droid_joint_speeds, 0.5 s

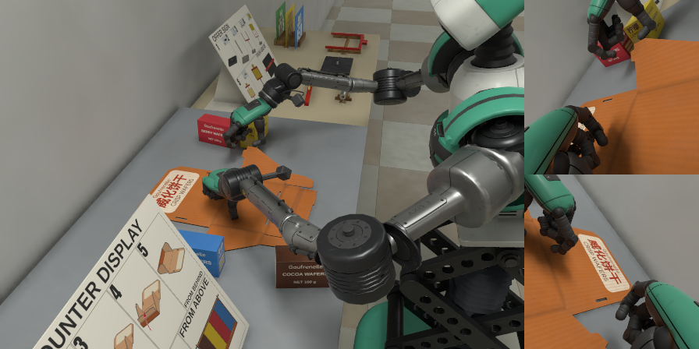R joints 52 42 -40 103 57 -61 2, 587 -124 50, 13 11 -99, 78 61 17, 29, tips 14 16 107, 16 77 108, 6 44 74, -10 40 66, -21 39 60. L joints 81 49 -86 98 79 -29 -6, 576 65 8, 17 -19 -97, -58 78 -25, 31, tips 16 -15 107, 16 -77 108, 6 -44 74, -10 -41 66, -21 -39 60. Torso joints 189. Base. Camera 270 912 683, 21 -81 -55, -97 -25 -1

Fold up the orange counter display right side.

[0.08, -0.17, 0.03, -0.02, 0.05, 0.01, 0.10, 0.71, 0.002, 0.001, -0.001, 0.000, 0.000, 0.000, 0.000, 0.000, 0.000, 0.000, 0.000, 0.000, 0.000, 0.000, 0.000, 0.00, 0.00, 0.00, 0.00, 0.00, 0.00, 0.00, 0.65, 0.000, 0.000, 0.000, 0.000, 0.000, 0.000, 0.000, 0.000, 0.000, 0.000, 0.000, 0.000, 0.000, 0.000, 0.000, 0.000, 0.000, 0.000, 0.000]
